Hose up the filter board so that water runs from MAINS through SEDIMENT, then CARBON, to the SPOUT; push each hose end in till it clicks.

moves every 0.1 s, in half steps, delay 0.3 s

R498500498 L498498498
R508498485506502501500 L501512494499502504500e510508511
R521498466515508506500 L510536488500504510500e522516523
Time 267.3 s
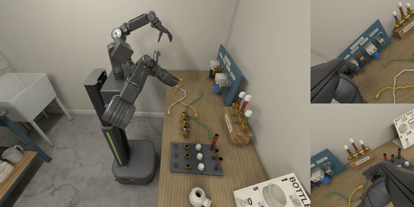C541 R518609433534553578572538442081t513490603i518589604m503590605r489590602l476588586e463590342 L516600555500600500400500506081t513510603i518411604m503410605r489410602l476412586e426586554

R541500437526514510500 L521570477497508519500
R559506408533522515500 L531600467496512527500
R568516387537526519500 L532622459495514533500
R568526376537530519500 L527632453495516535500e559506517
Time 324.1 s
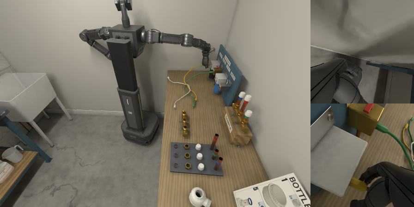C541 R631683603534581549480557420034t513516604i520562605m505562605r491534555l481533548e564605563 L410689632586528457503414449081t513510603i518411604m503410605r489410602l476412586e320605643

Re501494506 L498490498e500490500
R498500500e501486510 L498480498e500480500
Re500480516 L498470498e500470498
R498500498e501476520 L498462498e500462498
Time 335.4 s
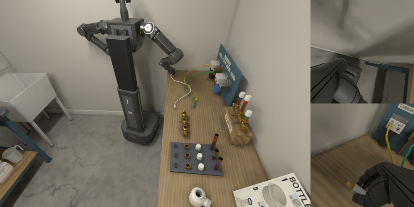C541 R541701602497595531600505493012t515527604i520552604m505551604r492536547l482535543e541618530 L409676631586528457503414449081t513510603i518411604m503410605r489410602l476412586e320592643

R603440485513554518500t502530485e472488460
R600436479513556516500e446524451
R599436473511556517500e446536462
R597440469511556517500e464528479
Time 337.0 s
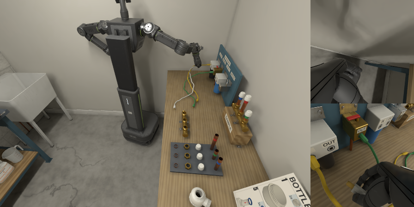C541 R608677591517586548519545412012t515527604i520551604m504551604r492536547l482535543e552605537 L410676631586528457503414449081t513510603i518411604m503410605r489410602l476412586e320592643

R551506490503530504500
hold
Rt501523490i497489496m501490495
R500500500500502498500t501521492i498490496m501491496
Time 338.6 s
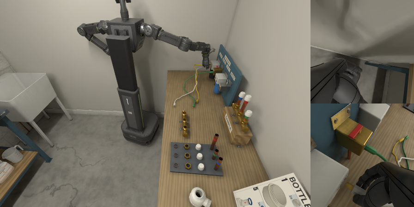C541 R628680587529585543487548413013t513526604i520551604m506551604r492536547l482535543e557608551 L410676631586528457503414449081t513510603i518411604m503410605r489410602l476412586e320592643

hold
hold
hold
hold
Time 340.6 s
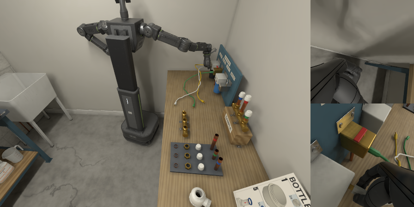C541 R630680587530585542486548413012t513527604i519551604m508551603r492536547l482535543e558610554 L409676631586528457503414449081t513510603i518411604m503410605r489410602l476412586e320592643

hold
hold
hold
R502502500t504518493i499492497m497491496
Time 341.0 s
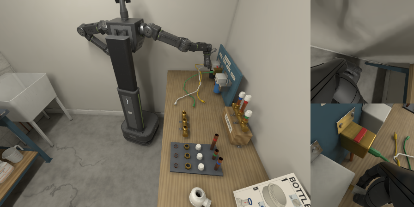C541 R630680587530585542486548413012t513527604i519551604m508551603r492536547l482535543e558610554 L409676631586528457503414449081t513510603i518411604m503410605r489410602l476412586e320592643

Rt500502500i500499500m500499500
R502502502t500499500i500501500m501501500
R501504504t500499500i500502500m501501500
R497508509500502502500t501498500i500502500m501502500
R492510513501504506500t501499500i500501500m500501500
R489514518501504508500t500498500i500501500m500501500
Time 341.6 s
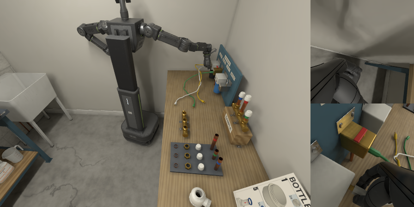C541 R631680587531585542486548413014t512526604i519552604m508552604r492536547l482535543e558610554 L410676631586528457503414449081t513510603i518411604m503410605r489410602l476412586e320592643

R489514520503504510500
R490512516
R495506509501502504500
Rt500499500i500501501m499501501r500500501l500499503
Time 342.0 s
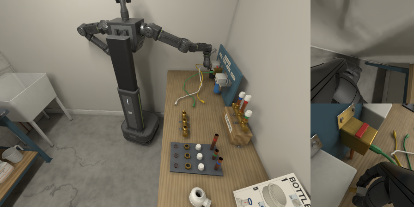C541 R630682589529586542483548414018t513523604i519553604m508553604r492536547l482535543e557613557 L410676631586528457503414449081t513510603i518411604m503410605r489410602l476412586e320592643

R498498498t500503500i500500501m497499501r500498508l500498508
Rt500505500i500497500m498497501
Ri500495500m499496501
Rt500504500i500495500m500496500
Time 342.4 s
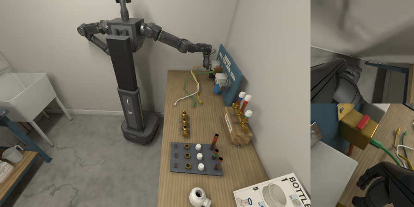C541 R629684591527587542481548414019t512523604i519554605m507554604r492536548l482534544e557614559 L410676632586528457503414449081t513510603i518411604m503410605r489410602l476412586e320592643

Rt500504500i500496500m500495500
Ri500495500m500495500
Rt500504500i500495500m500495500
Rt500504500i500495500m500495500
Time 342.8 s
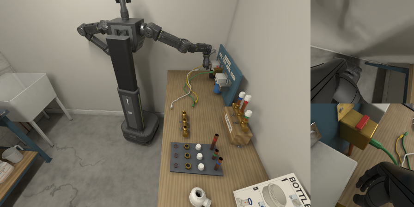C541 R629684591527587542481548414009t513528604i520549605m506550605r492534555l482533550e557614559 L410676631586528457503414449081t513510603i518411604m503410605r489410602l476412586e320592643

Rt500504500i500496500m500496500
Rt500504500
Rt500504500
Rt501512496i498493498m499493497l501500499
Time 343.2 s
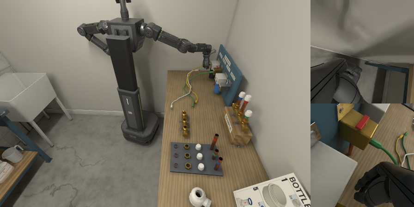C541 R629684591527587542481548414000t513532604i520544606m506544605r492534555l482533550e557614559 L410676632586528457503414449081t513510603i518411604m503410605r489410602l476412586e320592643

Rt504528485i496485493m498486491r500500498l501500498
Rt502518492i497490496m499491495
Rt501511495i499494497m499495497r500500497l501500498
Rt500500499i500498499m499500500l501500498
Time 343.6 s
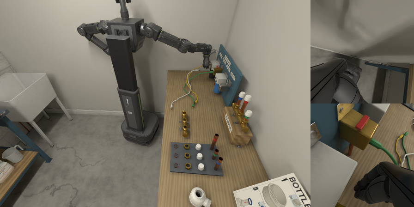C541 R629684591527587542481548414000t513536604i519542605m506541605r492534555l482533550e557614559 L410676632586528457503414449081t513510603i518411604m503410605r489410602l476412586e320592643

Rt499500499i501498499m498501500r500500498l500500498
Rt500501499r500500498l500500498
Rt500502499r500501498
Rl500501499
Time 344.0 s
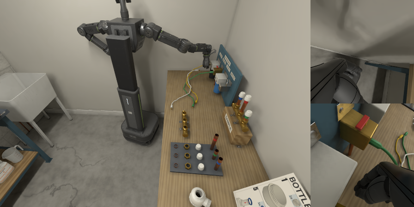C541 R629684591527587542481548414000t513536603i520542605m505540605r492534552l483533547e557614559 L410676632586528457503414449081t513510603i518411604m503410605r489410602l476412586e320592643

R496498499
Rr499500500
Rm500499500
Rt500503500r500500501
hold
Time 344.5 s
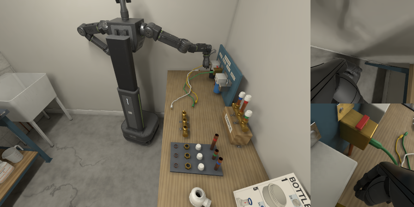C541 R629684591527587542481548414000t513536603i521542605m504541604r492535550l482534546e557614559 L410676632586528457503414449081t513510603i518411604m503410605r489410602l476412586e320592643

Ri499498499
R495498495504498499500t500501500i499499500m500501500l500500501
R485496492510494499500t500494501i500506501m501508501r500500502e501478464
R470496488518490499500t500485501i501513501m501516501r499500503l500500502
R454498487528484500500t500483500i500514499m501517500
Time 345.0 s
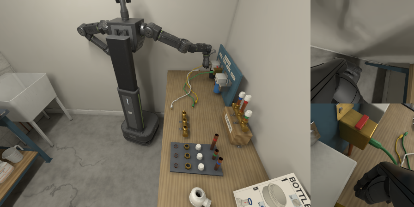C541 R629684591527586542481548414000t513536604i521543606m504541605r492534551l482534546e557614558 L410676632586528457503414449081t513510603i518411604m503410605r489410602l476412586e320592643

R442502489535482503500i499513499r500500502
R436506491537478503500r500500502l500500501
R437508495539478502500
R439512495538478500500
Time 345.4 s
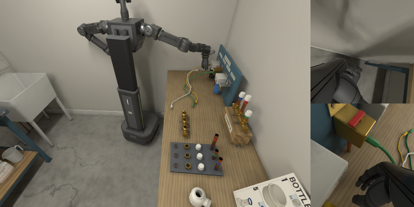C541 R623684589524580555487558420024t513521604i520556605m505558605r491534554l482534548e556607547 L410676631586528457503414449081t513510603i518411604m503410605r489410602l476412586e320592643

R445514494538478500500
R449518496538478500500l500499501
R454524501536480501500
R459530508533482501500
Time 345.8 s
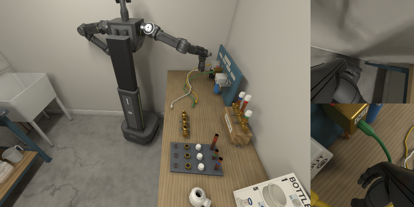C541 R613685589515567573496574433029t513518604i520560605m505560605r491534555l482534549e549608535 L410676631586528457503414449081t513510603i518411604m503410605r489410602l476412586e320592643

R466530515524486500500e474536492
R478528517l501500501
R488520514
hold
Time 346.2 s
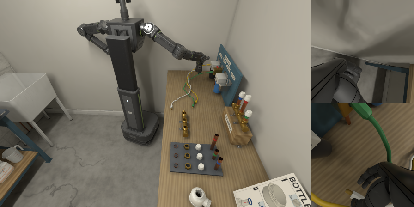C541 R606689590506552585501585448030t513518604i520560605m505560605r491534555l481533549e542616530 L410676631586528457503414449081t513510603i518411604m503410605r489410602l476412586e320592643

hold
R498500500
hold
Rr500499500
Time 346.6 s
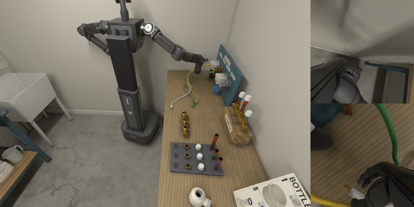C541 R604692592505550586502586450030t513518604i520560605m505560605r491534555l482533550e542618531 L410676631586528457503414449081t513510603i518411604m503410605r489410602l476412586e320592643

R498500502
R499504508
R498508514t500502500i500498500m500498500
R498510516t500507499i500496499m500496499l500500499
R498508516t500501500i500498500m500499500l500499500
R500506510t500508499i500496500m500496499r500500499l500500499
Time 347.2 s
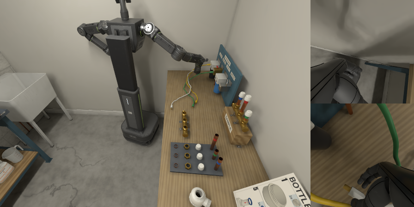C541 R604693593505550586502586450029t513519604i520560605m505560605r491533555l482533550e542618532 L410676631586528457503414449081t513510603i518411604m503410605r489410602l476412586e320592643

Rt499498501i500501501m500501501r500501500l500500501
hold
Rt500499501i500498500m500499501r500500501
Rt500504500i500494500m500495500
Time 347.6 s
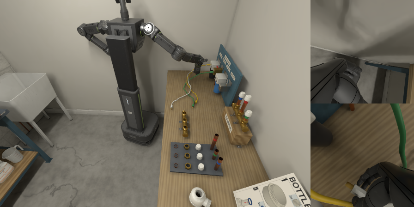C541 R604694595505550586502586450020t513524604i520556605m505556605r491534555l482533550e543619533 L410676631586528457503414449081t513510603i518411604m503410605r489410602l476412586e320592643

Rt500505500m500494500l500500499
Rt500505500i500494500m500494500
Rt500501500m500494500
Rt500499500i500499500m500494500
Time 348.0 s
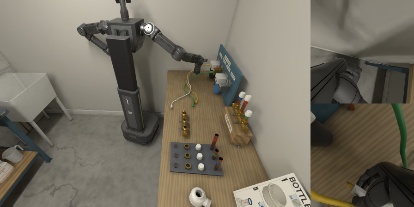C541 R604694595505550586502586450016t513525605i520553606m505553605r492534556l482533551e543619533 L410676631586528457503414449081t513510603i518411604m503410605r489410602l476412586e320592643

Rt501514496i499493498m499494497r500500499
Rt503528489i498486495m499488493r500500497l501500498
Rt505537482i497481492m499484490
hold
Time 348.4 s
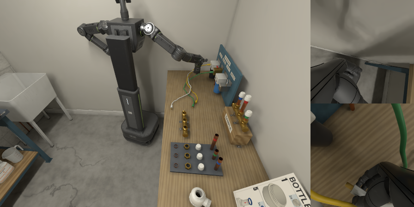C541 R604694595505550586502586450013t512524605i520551606m505549606r492534556l482533550e543619533 L410676631586528457503414449081t513510603i518411604m503410605r489410602l476412586e320592643

Rt503520488m500492495r500500498l501500498
Rt502513493i495491496m500495499r500500498
Rt502508496r500500498l500500498
Rt502509495m500496498r500500498l500500498
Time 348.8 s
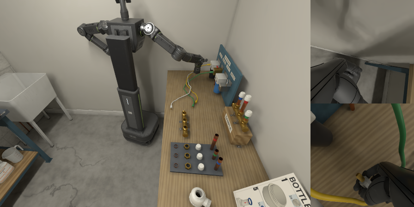C541 R604694595505550586502586450000t514549596i521539602m504536598r492534553l482533548e543619533 L410676631586528457503414449081t513510603i518411604m503410605r489410602l476412586e320592643

Rt500511494i495491496m499496498r500500498
Rr500500498l500501498
Rt501510494l500500499
R498498498t500505497i497496498m500499499
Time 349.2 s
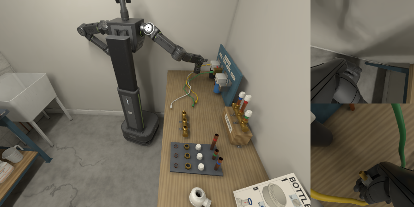C541 R604694595505550586502586450000t515548597i521539602m504535598r492534550l482533545e543619533 L410676631586528457503414449081t513510603i518411604m503410605r489410602l476412586e320592643

R497496494t500500499i499500500m500500499r500500501l500500501
R499494492t500499500i500501500m500501500l500500501
R499494492t500501500i500499499m500500501
R499494492t500499500i500500499m500501500
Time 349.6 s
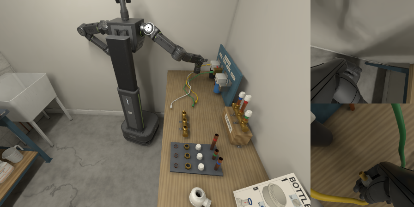C541 R604694595505550586502586450000t515548597i521540603m504535598r492533549l482533544e543619533 L410676631586528457503414449081t513510603i518411604m503410605r489410602l476412586e320592643

R499494492t500496501i500503500m501504501r500500501
R499496492t499484504i501511501m501513503r500500502l500500501
Rt497469507i500522502m501520505r500501504l500500502
Rt497460507i501521503m502522506r500501504l500500503
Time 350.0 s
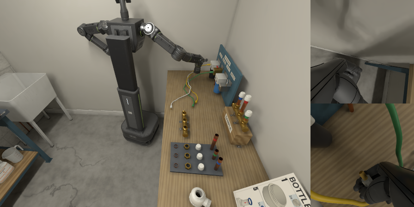C541 R604693594505550586502586450000t515548596i522541602m504536598r492533550l482533545e543618532 L410676631586528457503414449081t513510603i518411604m503410605r489410602l476412586e320592643

Rt497474505i499512502m500518505
R498498500t499493501i498503501r500500502
Rt500503501i498499500l501499502
Ri498499500
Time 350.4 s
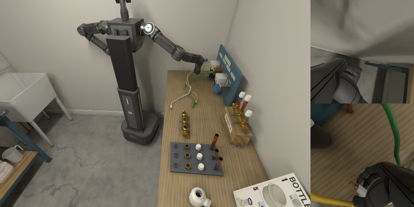C541 R604693593505550586502586450033t512515603i522562605m506558604r492534554l482533548e542618532 L410676631586528457503414449081t513510603i518411604m503410605r489410602l476412586e320592643

Rl500500501
hold
R498500500504500499500
R496500501510500497500
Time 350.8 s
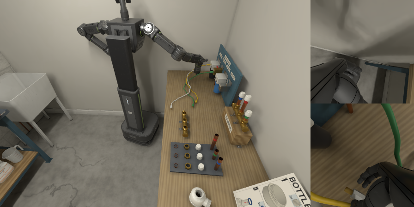C541 R604693593505550586502586450032t512517604i520561605m505561605r492534555l482533550e542618532 L410676631586528457503414449081t513510603i518411604m503410605r489410602l476412586e320592643

R496500503518500495500
R494500503523500492500
R493502505529500492500
R493502505533502489500
R493504505531502489500
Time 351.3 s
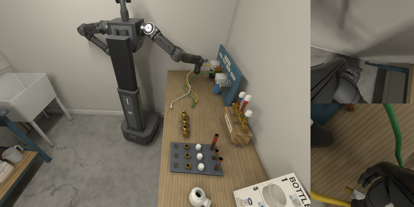C541 R603693594506543590504590456032t512518604i520561605m505561605r492534555l482533550e540621531 L410676631586528457503414449081t513510603i518411604m503410605r489410602l476412586e320592643

R494502503525502492500
R494500503518500495500
hold
hold
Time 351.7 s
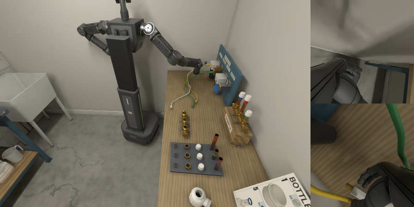C541 R603693595508527596509596472032t512518604i520561605m505561605r492534555l482533550e534628530 L410676631586528457503414449081t513510603i518411604m503410605r489410602l476412586e320592643

hold
hold
hold
R500498498t500502500i500498500m500498500
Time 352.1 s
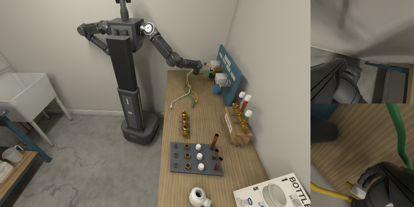C541 R602693595508523597509597476031t512518604i520561605m505561605r492534555l482533550e532630531 L410676631586528457503414449081t513510603i518411604m503410605r489410602l476412586e320592643

R499498496t501504500
Rt501515496i499492498m500493498r500500498l501500499
Rt500503500i500496500m500496500r499500500l500500501
Rt500502501i500496501m500496501l500500501
Rt500494502i501503501m500498501r500500501
Rm500496501
Rt500497500m500495500
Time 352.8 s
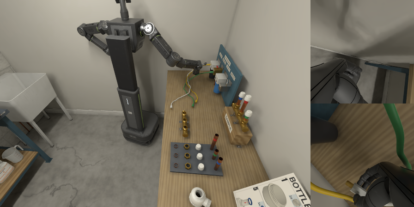C541 R602692595508523597509597476019t513524604i520556605m505556605r491534555l482533550e532630531 L410676631586528457503414449081t513510603i518411604m503410605r489410602l476412586e320592643

Rm500495500
Rm500494500
Rm500495500
Rt500507499i499497500m500497499
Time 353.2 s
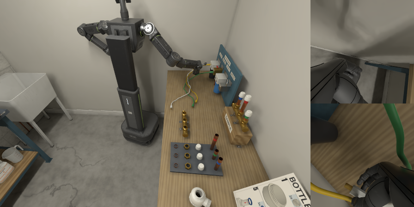C541 R602692595508523597509597476022t513521605i520558605m505551605r492534555l482533550e532630531 L410676631586528457503414449081t513510603i518411604m503410605r489410602l476412586e320592643

Rt502521494i499490497m500493495r500500498l501500498
Rt503533487i498484495m499487492
Rt503532485i498485495m499483490r500500497
Rm498479488l500500498
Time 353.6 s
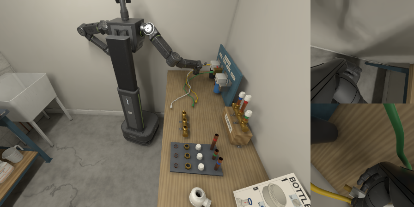C541 R602692595508523597509597476017t513523604i520555605m505549606r492534555l482533550e532630531 L410676631586528457503414449081t513510603i518411604m503410605r489410602l476412586e320592643

Ri498487495r500500498
Rt502528487r500500498l500500498
Rr500500498l501500498
hold
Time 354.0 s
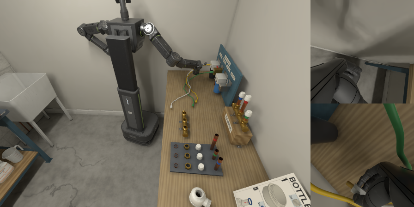C541 R602692595508523597509597476012t514527603i519552604m505550606r492534552l482533547e532630531 L410676631586528457503414449081t513510603i518411604m503410605r489410602l476412586e320592643

Rt501529486r500500498l500501498
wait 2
Rr500501498l500501499
R500500500
hold
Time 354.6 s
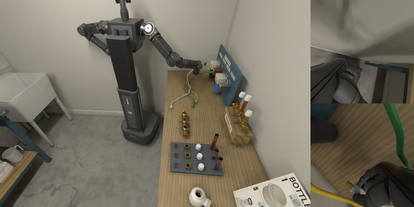C541 R602692595508523597509597476012t514527604i518552604m506550606r492534549l482534544e532630531 L410676631586528457503414449081t513510603i518411604m503410605r489410602l476412586e320592643

hold
Rt500528486r499501499l500500499
hold
hold
R503490495496504499500
